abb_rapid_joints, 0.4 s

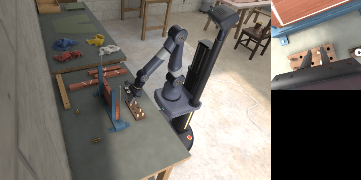R joints 1 16 120 0 23 0, 420 -4 839, 35 -1 -94, -2 -100 0, 28. Torso joints 400. Base. Camera 841 846 1789, -35 -66 -67, -91 41 7
MoveAbsJ [0.7,16.3,120.3,-0.1,23.1,0.5], vmax, fine, tool0;
g_MoveTo 27.6;
Set_torso [400.2];
Set_base [0.0,0.0,0.0];

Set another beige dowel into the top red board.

MoveAbsJ [0.8,21.4,123.6,-2.7,14.9,3.2], vmax, fine, tool0;
Set_base [0.1,-0.1,0.0];
